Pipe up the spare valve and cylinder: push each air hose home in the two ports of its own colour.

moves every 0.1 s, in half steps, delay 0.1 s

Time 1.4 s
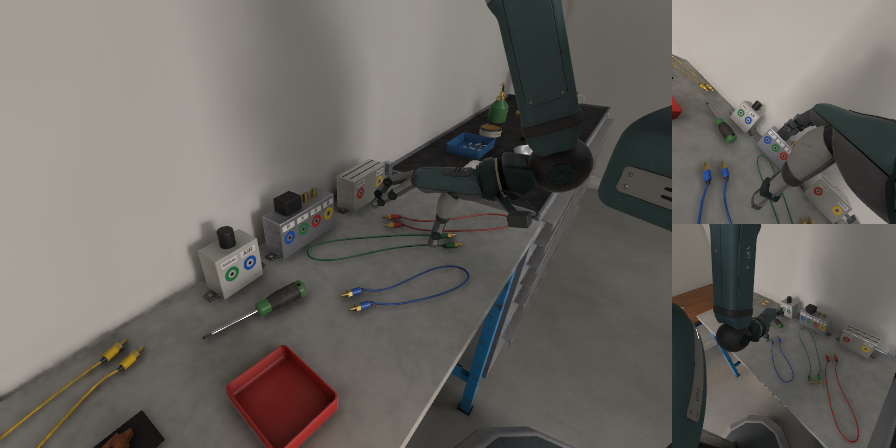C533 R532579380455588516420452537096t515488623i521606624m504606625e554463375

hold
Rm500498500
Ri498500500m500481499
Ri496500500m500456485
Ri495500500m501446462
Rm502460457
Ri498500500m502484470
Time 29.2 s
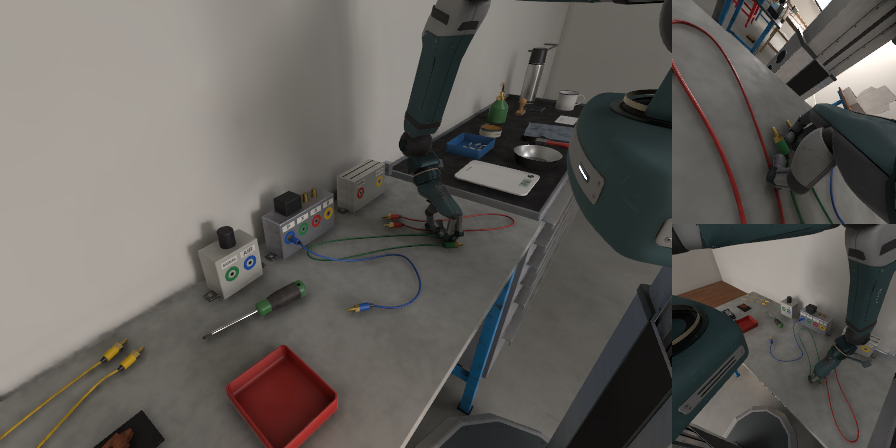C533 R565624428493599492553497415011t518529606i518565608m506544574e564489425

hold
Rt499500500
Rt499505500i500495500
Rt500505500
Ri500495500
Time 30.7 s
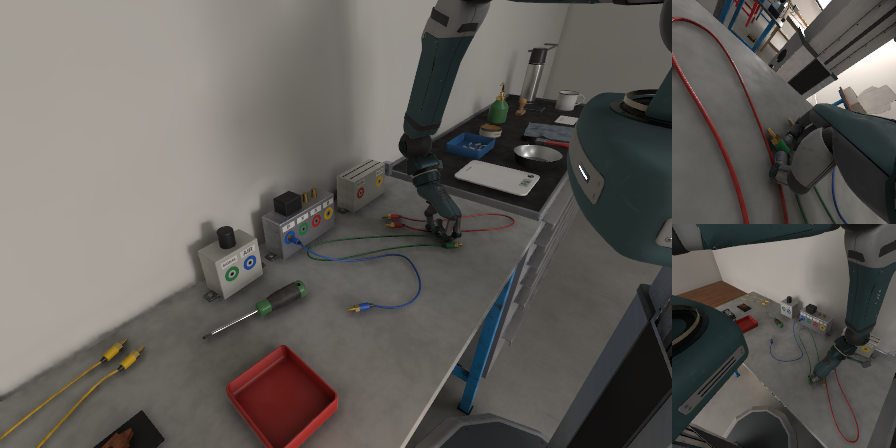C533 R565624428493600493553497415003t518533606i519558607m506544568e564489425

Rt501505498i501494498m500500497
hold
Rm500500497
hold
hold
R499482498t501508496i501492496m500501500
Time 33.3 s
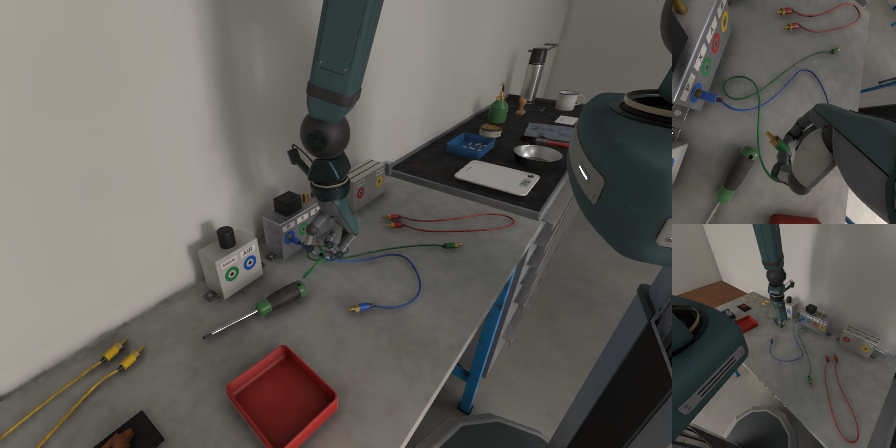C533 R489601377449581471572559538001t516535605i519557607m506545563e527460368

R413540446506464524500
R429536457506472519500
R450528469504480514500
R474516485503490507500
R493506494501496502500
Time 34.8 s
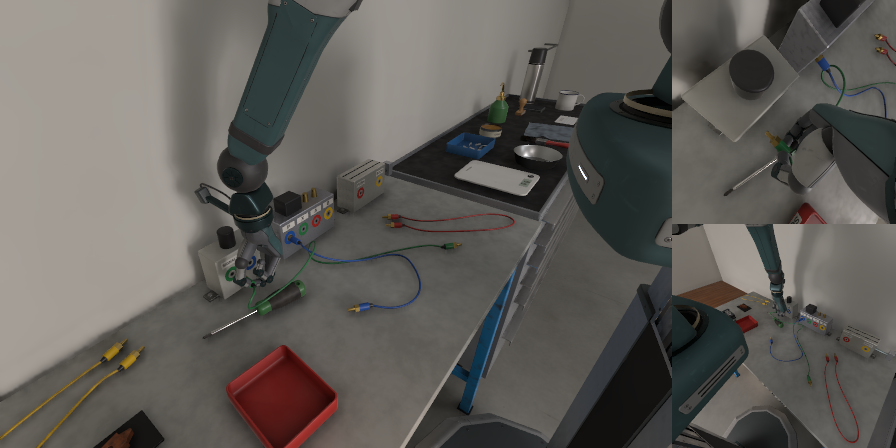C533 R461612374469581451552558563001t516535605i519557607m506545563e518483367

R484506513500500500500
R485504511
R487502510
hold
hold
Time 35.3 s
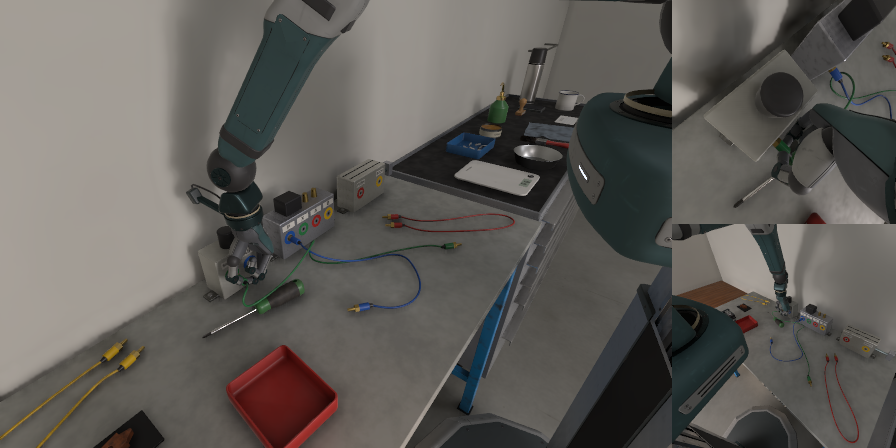C533 R457613377469581451552558563001t515535605i519557607m506545563e518486369

hold
R493500505t505524485i505477483
R488498507t505526482i506475480
R485498511t506527481i506474479
R487498510
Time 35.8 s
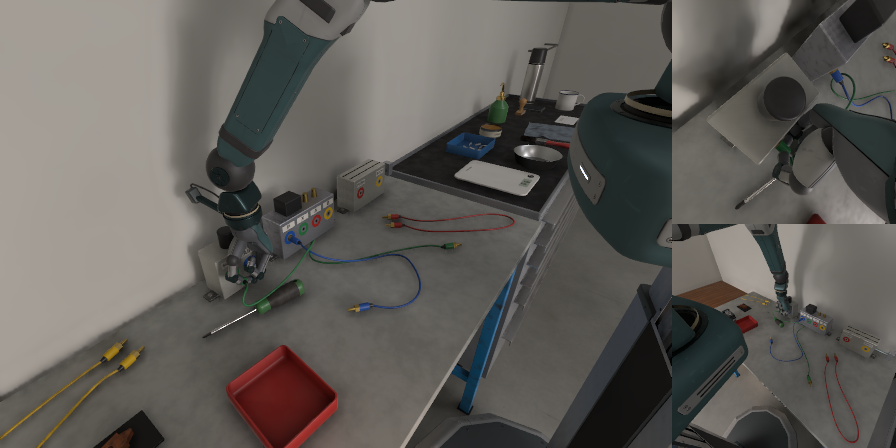C533 R456613377469581451552558563000t514536605i519557607m506545563e518488369

R488496507
hold
hold
R491496504t504514493i503484491
R493496503t501500500i500499500
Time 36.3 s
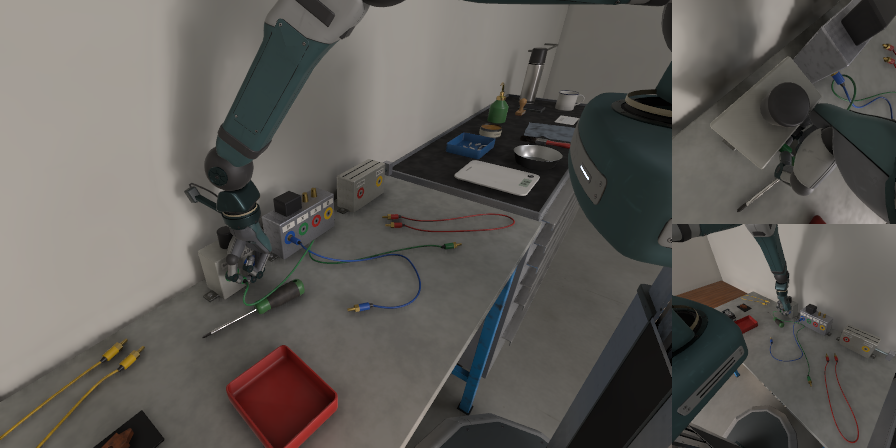C533 R456613378469581451552558563000t513537605i519557608m506545563e518488369

R496498502t500498500i500501500
R500500500501500502500t500496501i500503499
R505500496503504507500t500496501
R512498493504510514500t500497500
R517496488505512517500t501500499
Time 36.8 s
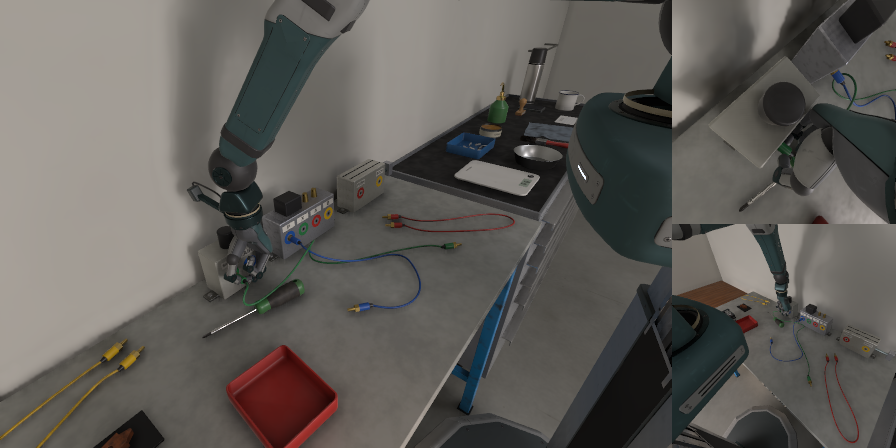C533 R457613377463580453551560562006t512532606i518561608m506545563e518484369

R517496488503512518500
R510498493503508512500t500501499
Rt501500500i500501500m500499502
Rt503500501m500499506
Rt504499501
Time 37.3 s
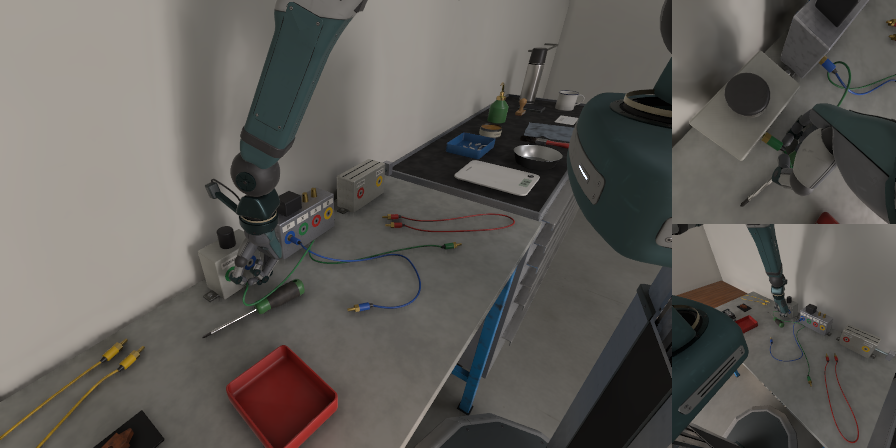C533 R459612376453577457549563560006t514532605i518562608m506544565e519480368

Rt503504501i500495500m500500509
R501500502
R500500504i500495500
Rt501502500i501495500
Rt501500500i500497500
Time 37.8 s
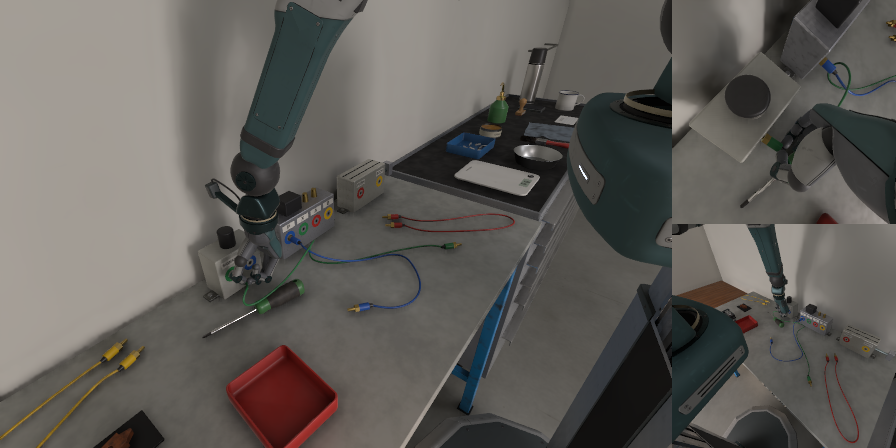C533 R459612377453577457549563560000t517536607i518557609m506544574e519480368

Rt501506496i501492495m500500499
R499498503t502514490i503486489m500500497
R494498502t503520486i505481485
R491496504t503524483i505478483m500500497
R485496506t504526481i506476481m500500497
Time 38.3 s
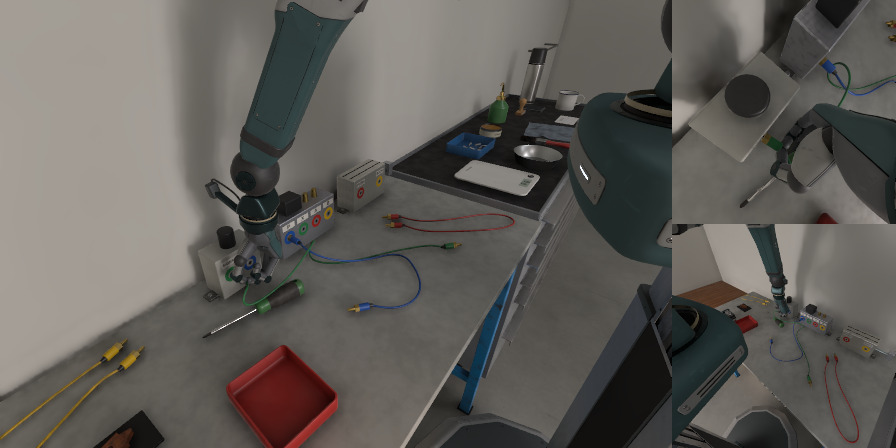C533 R459612376454577457549563560000t518536606i519554607m507544571e519480368

R483494512t504528478i506475480m500500497
R478492514t505526480m500500497
R474490516i506475479m500500497
R473490518t506527478i507474478m500500497
R477490518i507473477m500500497
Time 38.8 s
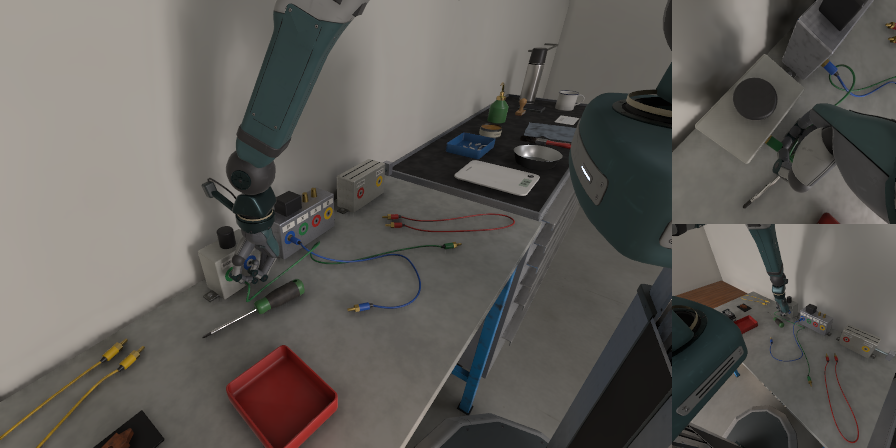C533 R458612377454578457550562560000t516539606i519554608m507544566e519481368

R476490519
R477492517t506527477i507472476m500501498
R484494513
R492496508
R499498503501500502500
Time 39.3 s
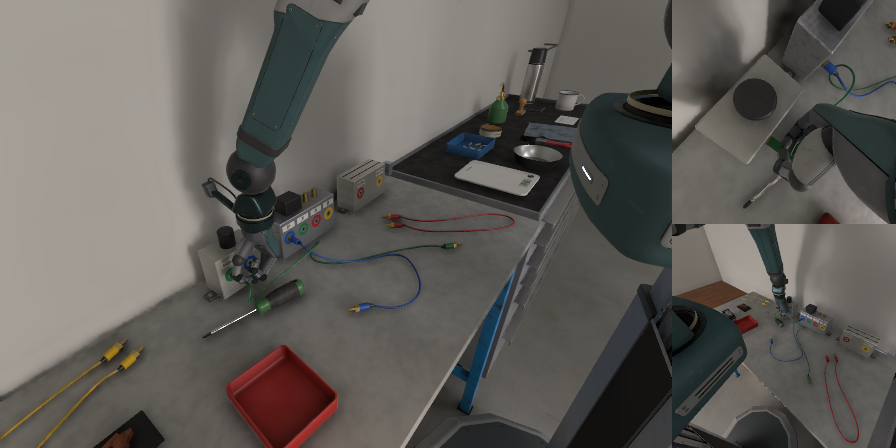C533 R458612377453578457550563560000t516540607i519554608m507545563e519481368

R503500497
R505500496
R504500498
hold
R503500497
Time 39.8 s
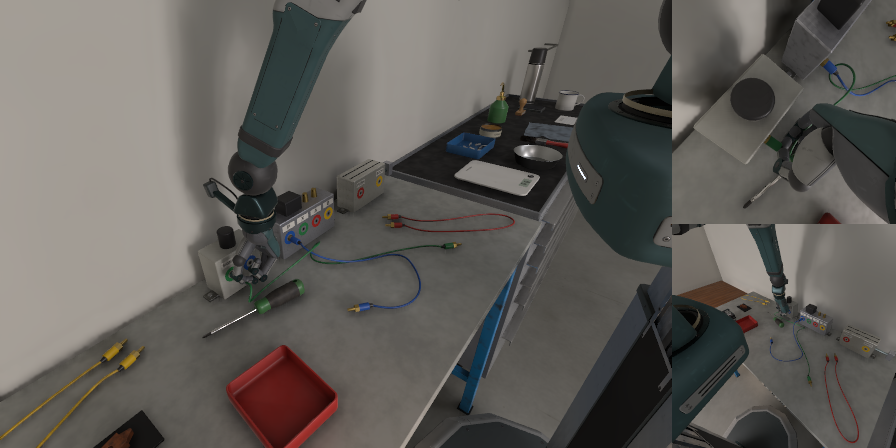C533 R458612377453577457550563560000t516540607i519554608m507545563e519480368

Ri507473476
R504500498t505520484i505480484m500499502
Rt502504495i501495495m500499507
Rt501493500i499508499
Rt500491501i498510500
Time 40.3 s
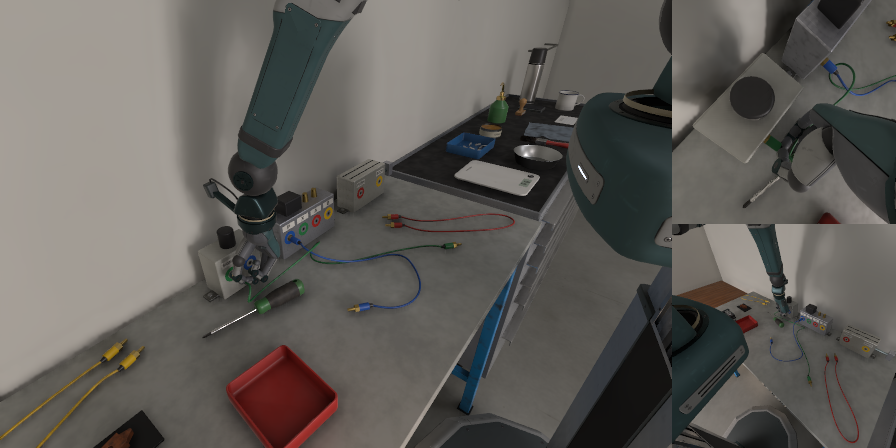C533 R458612377453577457550563560000t518537606i519555607m507544569e519480368

Rt499491502i498511501m500500502
Rt499495501i499504501m500500502
R500500500500500500500t500499499m499500504
Rt500501499
Ri500499500m500500502
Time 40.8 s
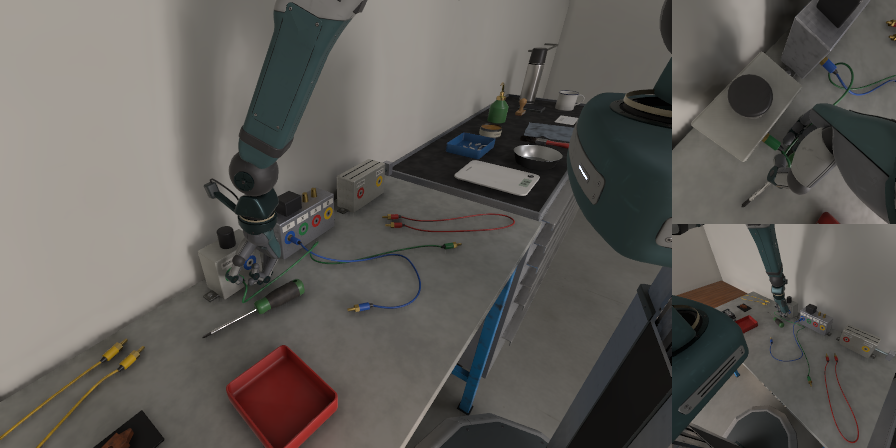C533 R458612376453577457550563560009t517530606i518564608m506544574e519480368

R501498502
hold
hold
hold
R513480510500502500500t499493501i499507500
R528458519
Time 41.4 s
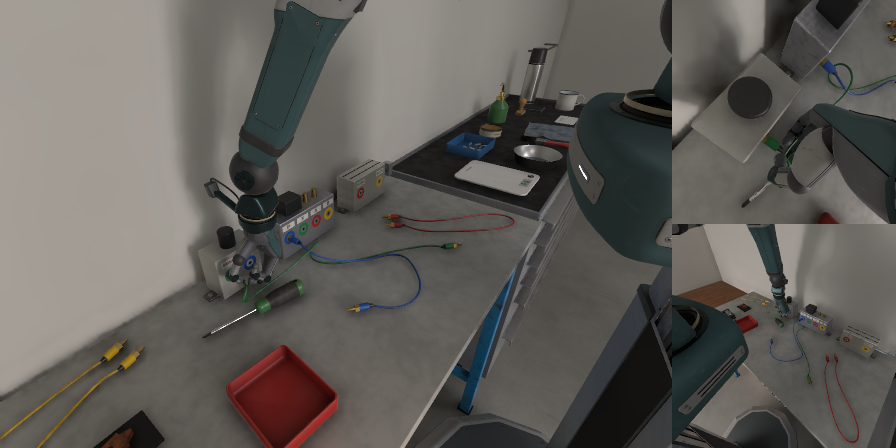C533 R459611377453577458550563560011t517529607i517565608m506544574e519478368

R547446512502494504500t500495500
R563448499504482509500
R565466494507466512500
R559486494513454514500
R553498497515448515500
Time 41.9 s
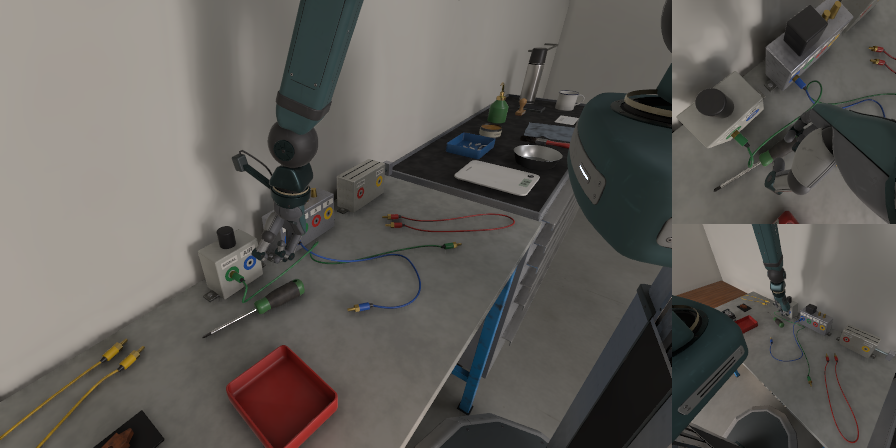C533 R474600378456576452529563572018t517524607i517570608m506544574e526462370

R554500494520446515500
R556500493522444515500
R556498493524444516500
R556498493526446515500
R555500491527448512500
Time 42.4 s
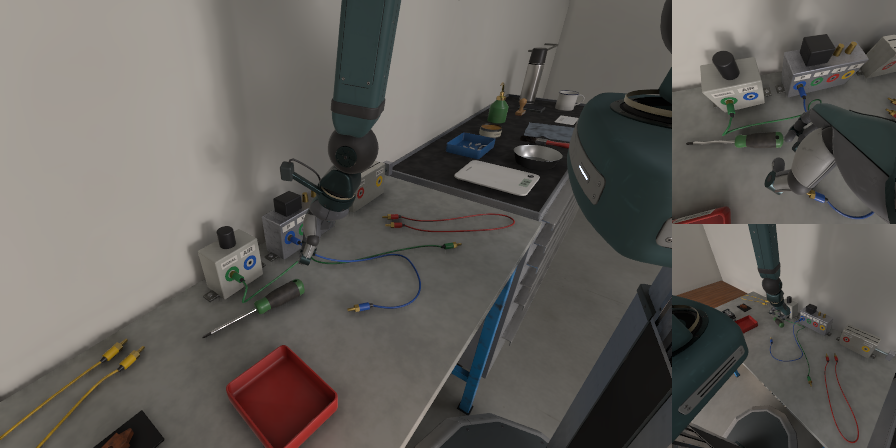C533 R490600376471582450479546587018t517524607i517570608m506544574e529458373

R554502490531448511500
R554506490533448510500
R554514490534450509500
R554524488534452509500
R552538489536454508500
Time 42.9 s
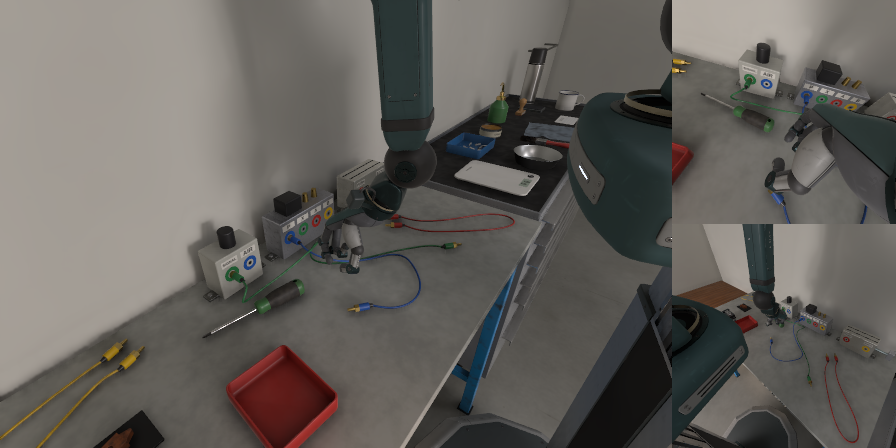C533 R505603374484593467436516576018t517524607i517570608m506544574e527463375

R549548488534458507500
R541546489528466505500
R529536492521476504500
R516520497512488502500
R504506500504496500500
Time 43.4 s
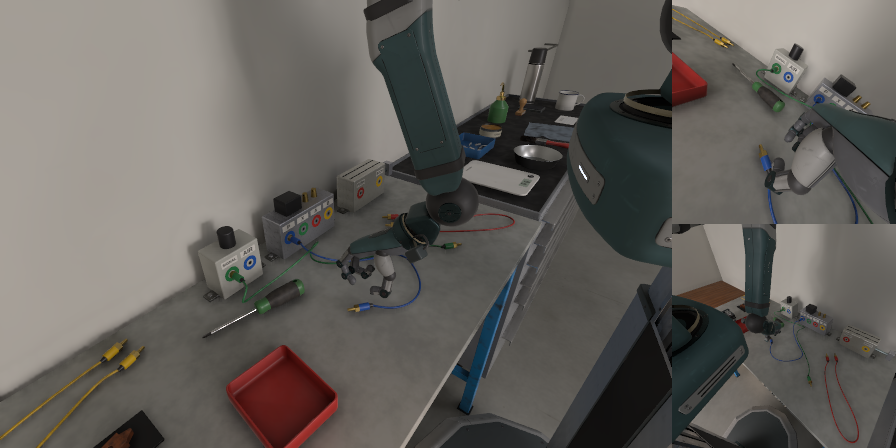C533 R515613373486598485418497557018t517524607i517570608m506544574e522479377

hold
hold
R495516493500498500500
R492530486500496500500
R494536487500496500500
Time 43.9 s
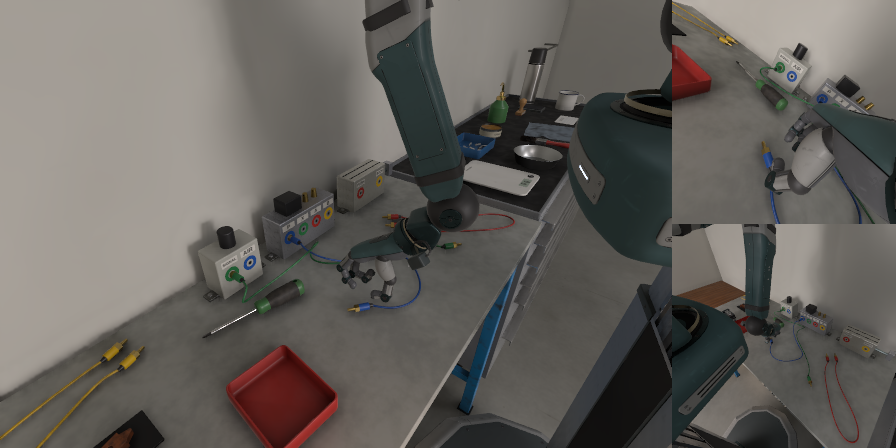C533 R514617372487598485417497555018t517524607i517570608m506544574e521483376

R496536491
R498532494500498500500
R499526498
R500514500
hold
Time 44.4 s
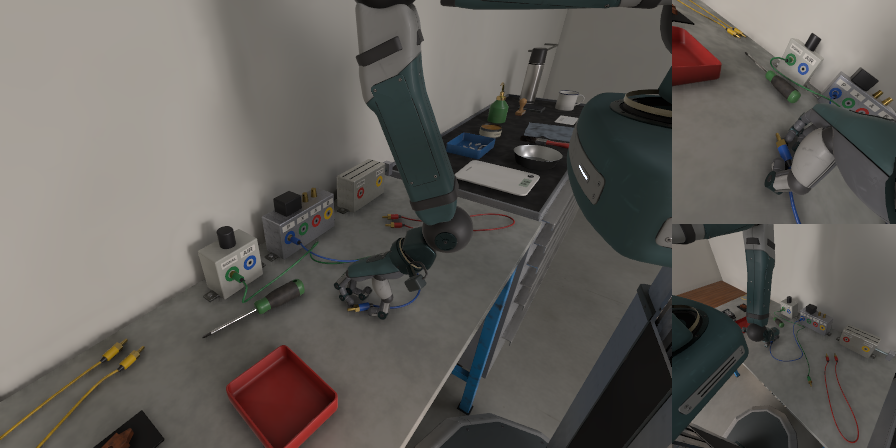C533 R514624370487598485416497554017t517524606i517570608m506544574e519490375

hold
Rt500504501i501495500
hold
Ri501495500
Ri501495500
Rt500502500i500495500
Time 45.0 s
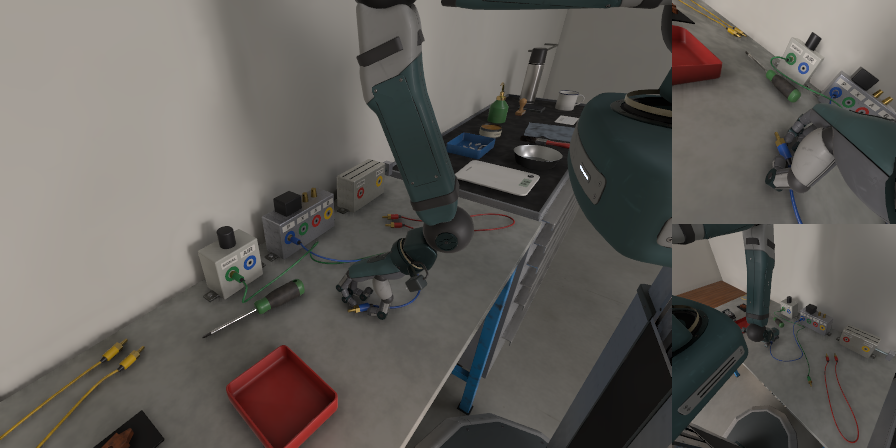C533 R514624370487598485416497554011t518527606i518564608m506544574e519490375

Rt499498500i500495500
Ri500495499
Ri501494500
Ri501495500
Ri501495500
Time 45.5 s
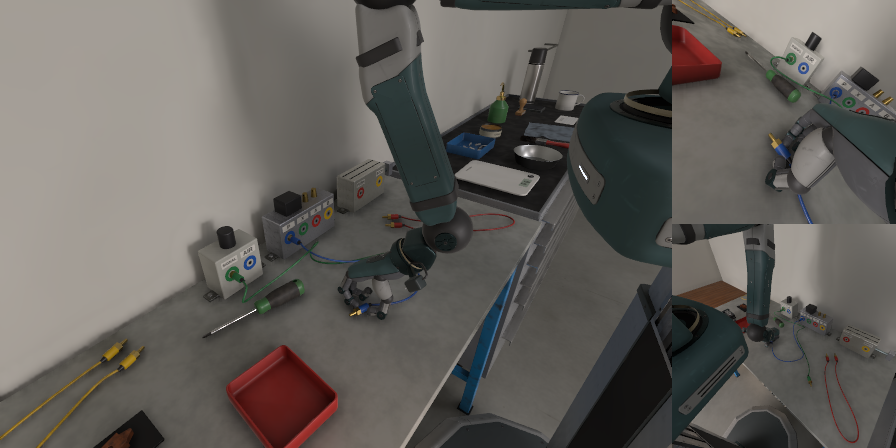C533 R514624370487598485416497554009t518526605i519556608m506544574e519490375

Ri500499500
Rt500502500i500498498m500500499
Rt500505499i500497497m500500497
Rt500505499i501496497
Rm500500497
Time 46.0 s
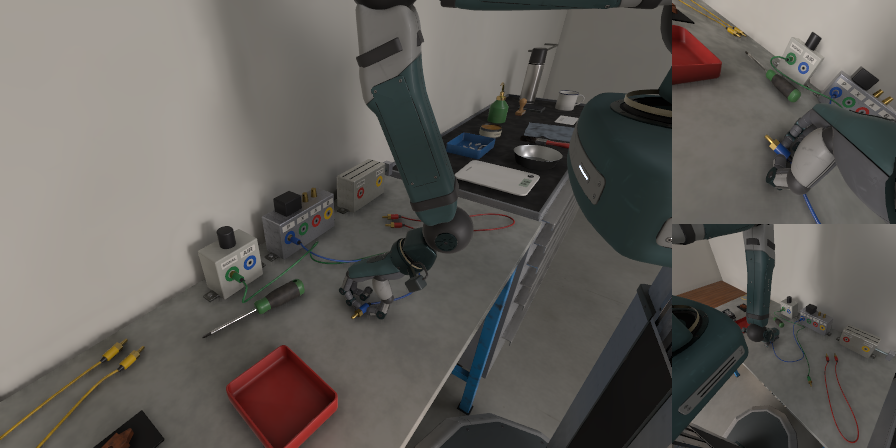C533 R514624370487598485416497554005t518530605i519555607m507544572e519491375

Rt500504499i501494498m500500497
Rm500500497
Rm500500497
hold
Rm500500497
hold
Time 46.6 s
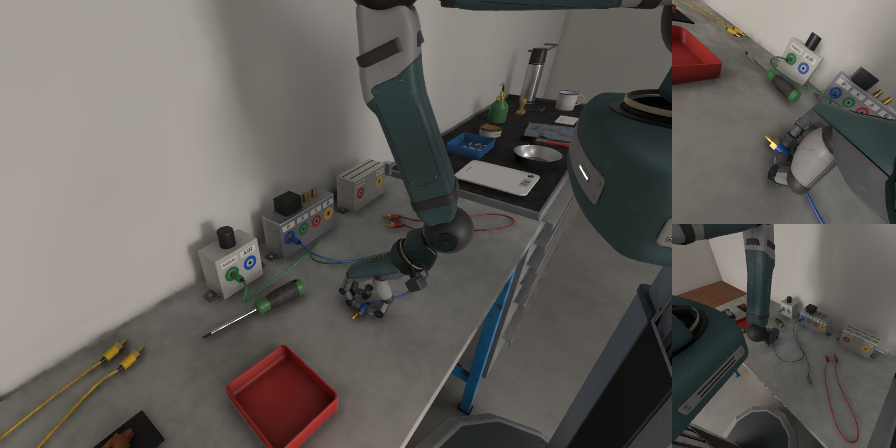C533 R514624370487598485416497554003t518531606i519555608m507544566e519491375

Rm500500497
hold
hold
R498482501t500507496i502488493m500501500
R494462502496504500500t501515493i504482488
R486450504484518498500t501513493i503483488
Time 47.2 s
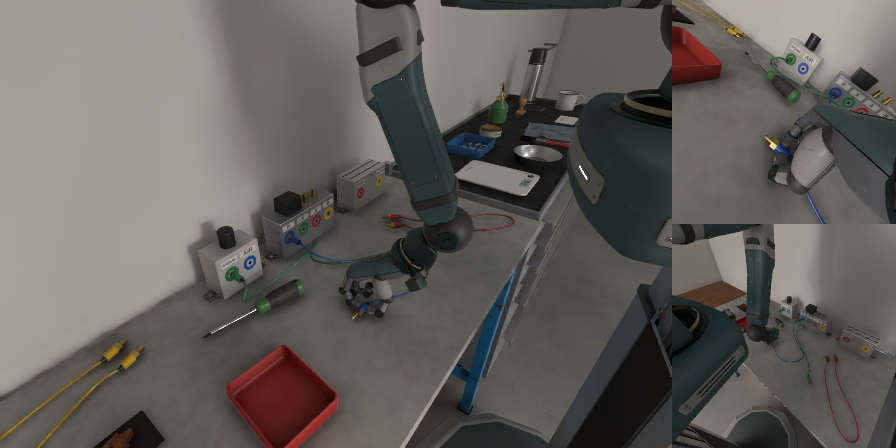C533 R513621370487598485416497554002t518533605i520555608m507544564e520486375

R475448507472532497500t501507496i501486491m500501498
R465450509467540495500t501504497i502488493
R462456508465544494500m500500499
R461460506465546494500
R461464506466546493500
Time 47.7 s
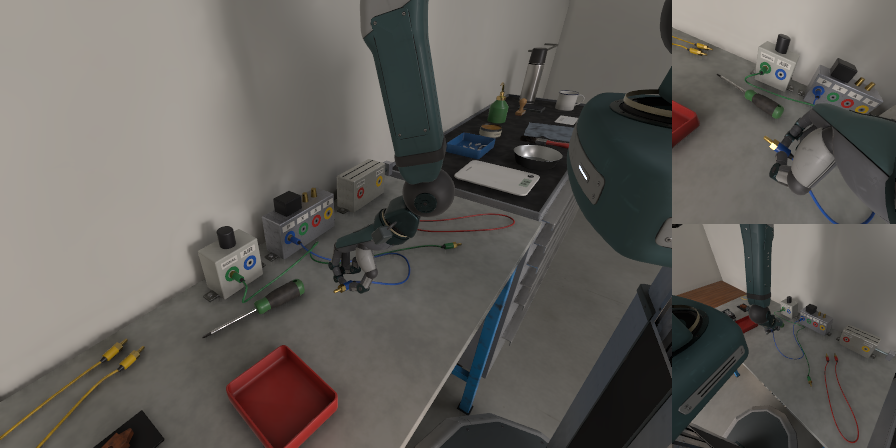C533 R505609371482591464439518577002t517533606i518556609m507545562e525467373

R462470508468548492500t501507495i503486490
R464478507470548491500t501506496i503487492
R464486507472548490500t501508495i503485490
R463494505472550490500t501505496i503487492
R461502506474550490500t501508495i503485490
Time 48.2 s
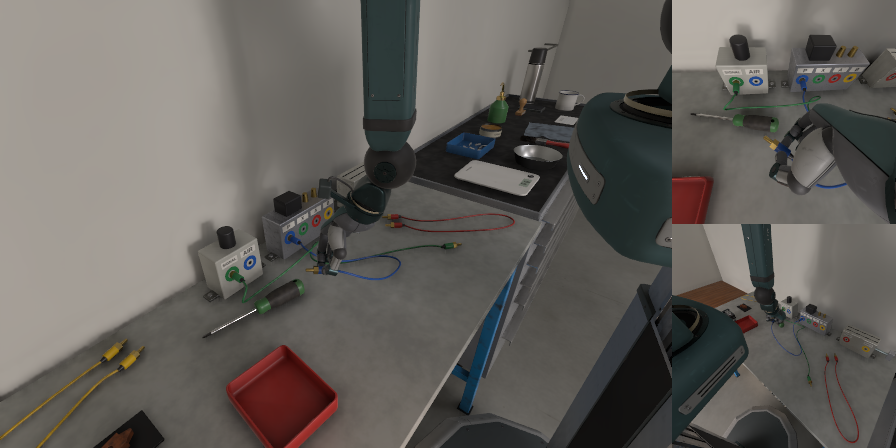C533 R494602372469581450479546586002t517533606i519556609m507545562e528460371

R461510506476550489500t502510493i504483488
R462516503477550488500t502512492i505481486
R462520503479552487500t502514491i505479485
R462524503481552486500t502516490i505478483
R464522502484548487500
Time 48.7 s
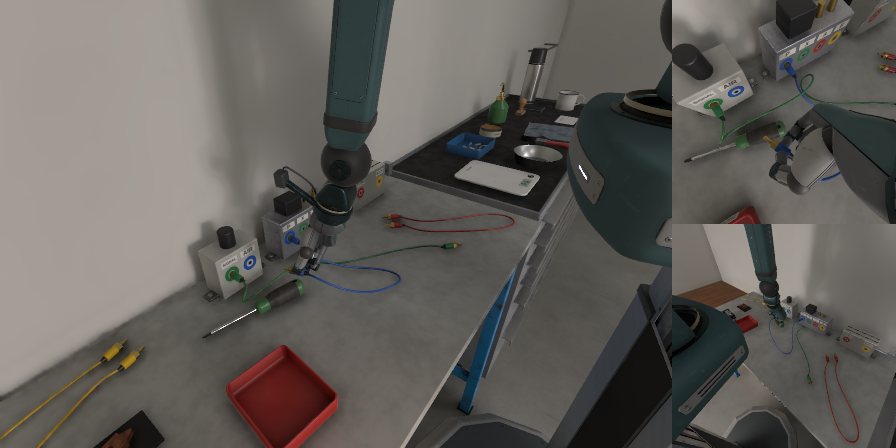C533 R483606373453574452525563574001t518534606i518556609m507545562e525464369

R470518502489540490500
R479512502492530492500
R487506501496516495500
Rt502512492i504481486
Rt501508495i503484490m500501499
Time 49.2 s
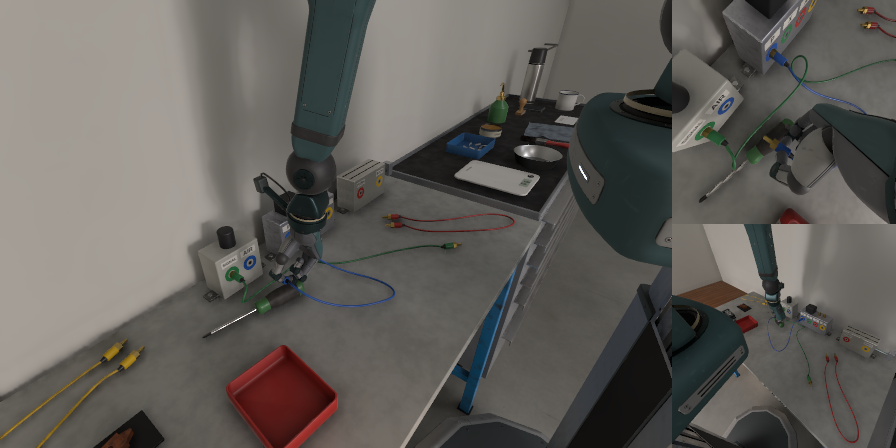C533 R477609373447575460548565558001t518534606i519556609m507545562e523468367

Rt501503497i503487492
R499500503i502487492
R487502514502500504500m500499500
R471506530502502506500
R462508538502502506500
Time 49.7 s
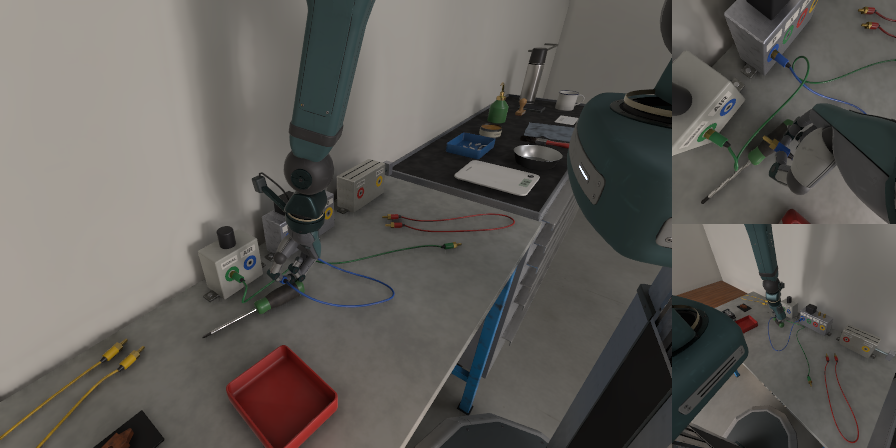C533 R475609375445574461547566559002t518534606i521556609m507546562e522470369

R460508539502502506500
R466510532502502506500
R474512525
R482510519
R485506515
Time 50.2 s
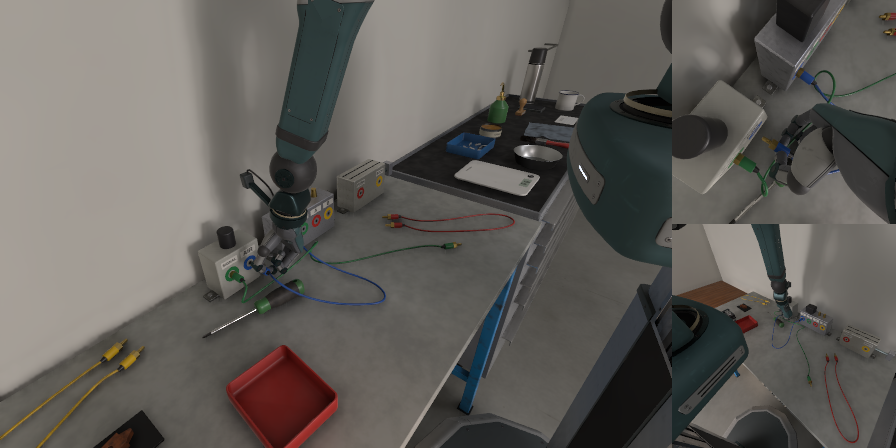C533 R466612384442573463546567559002t518534606i521556609m507545562e521476373

R486502513
R489500509
R491498508t502505497i500486491m500500501
R492498506t503507496i501484489
Rt504509494i502482487
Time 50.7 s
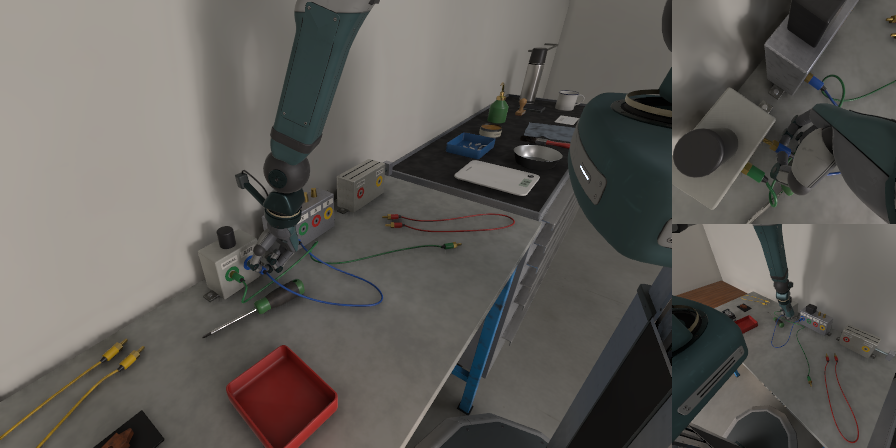C533 R464613386443573463546566559001t516534606i520556609m507545562e521478374

R493498503500500500500t504512493i503481486
Rt505514491i505480484
Rt505516490i505478482
Ri505478483
R499498498
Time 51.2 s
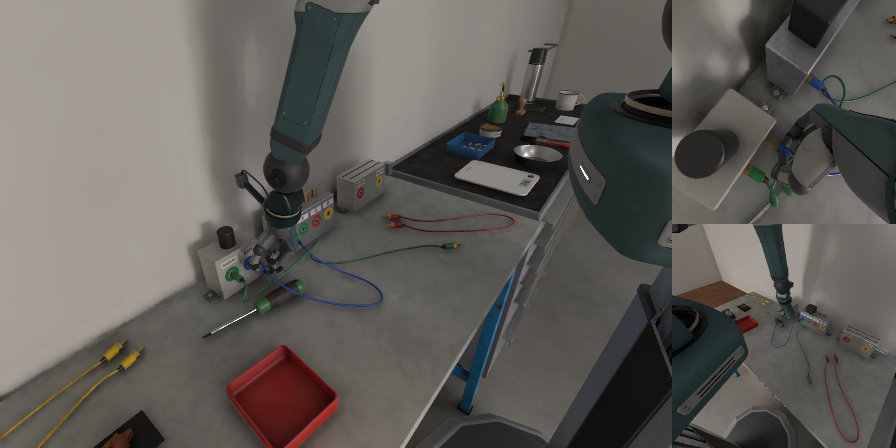C533 R464613386443573463546566559001t516534605i519555608m507545563e521478374

R504498494
R504496494
R503496497t503512493i504482487
R498496501t502508495i503485490m500501498
R495498504t501503498i502488493
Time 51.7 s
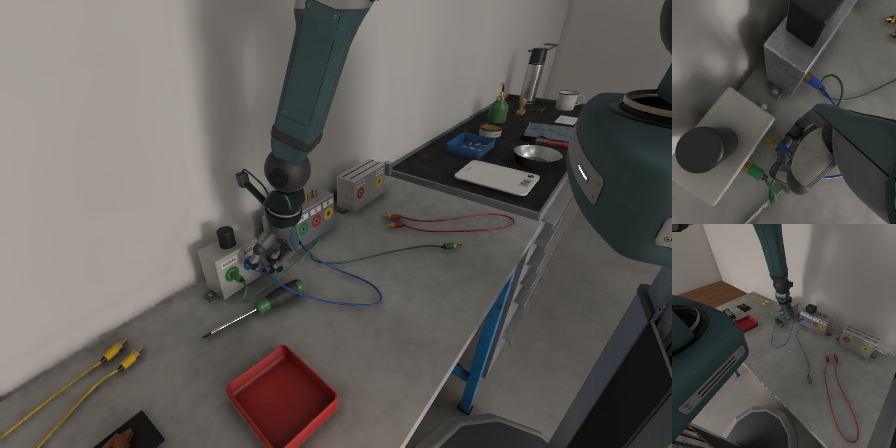C533 R464612385442573463546566559001t518534606i519556609m507545562e521477373

R494500507t501503497m500500499
R492500506t502506496i502485490m500499501
Rt502508495i500483488
Rt502511493i501481486
R493498505t503513492i504480485m500500501
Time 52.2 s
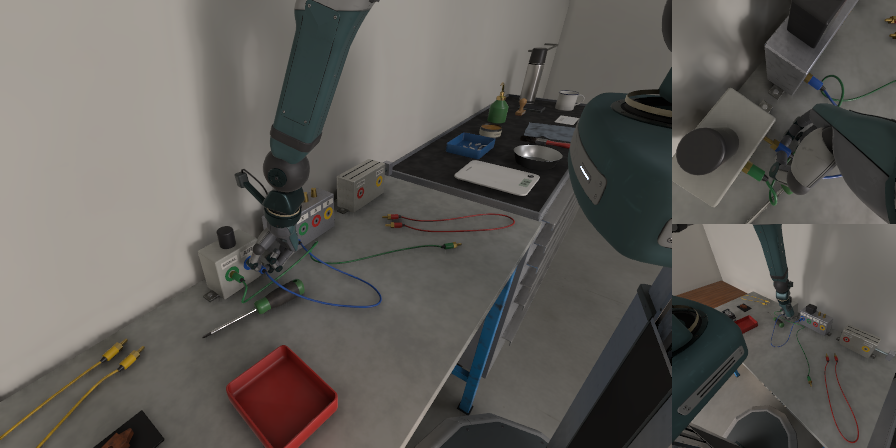C533 R464612385443573463546566559001t518534606i518556609m507545562e521477373

Rt503515491i505479484
Rt504515491i505478483
hold
R499498498
R504500494
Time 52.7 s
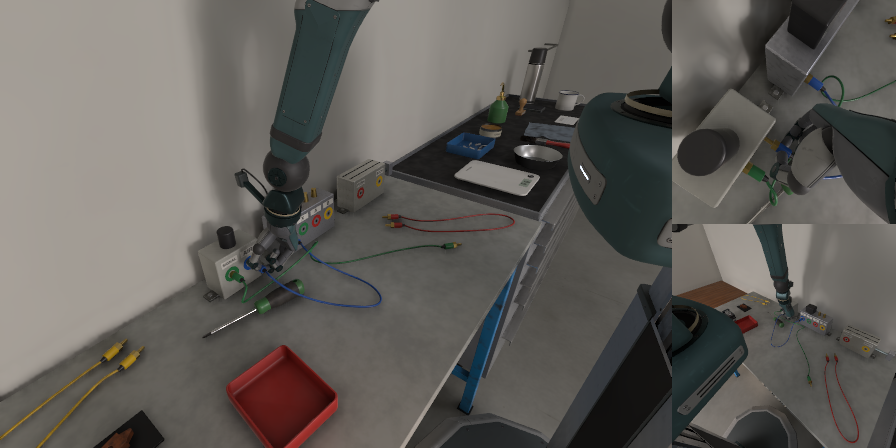C533 R464612386442573463546566559001t518534605i519555608m507545563e521477373

R505504496
R502508499t502512493i505481487
R496506502t501508495i504484490m500501498
R493502505t500504497i503488492
R493500505i503488492m500500499
